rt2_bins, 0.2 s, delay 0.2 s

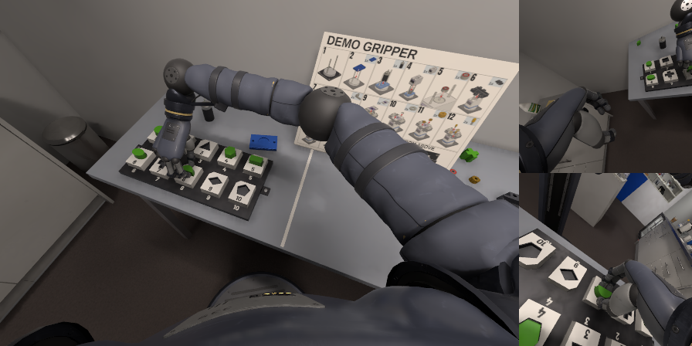R 458 130 49, 0 0 -100, -87 50 0, 17, tips 14 30 124, 24 62 125, 6 63 125, -10 43 56, -22 42 51. L 339 460 307, 0 0 -100, -100 0 0, 37, tips 15 -21 124, 24 -73 126, 6 -73 126, -10 -41 66, -21 -39 60. Base. Camera 119 -10 505, 54 -8 -84, -15 -99 0

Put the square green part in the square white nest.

0 127 122 147 128 128 119 154 128 125 128 128 131 128 128 131 128 128 127 132 128 127 130 128 128 128 128 128 128 156 128 128 128 128 128 128 128 128 128 128 128 128 128 128 128 128 128 128
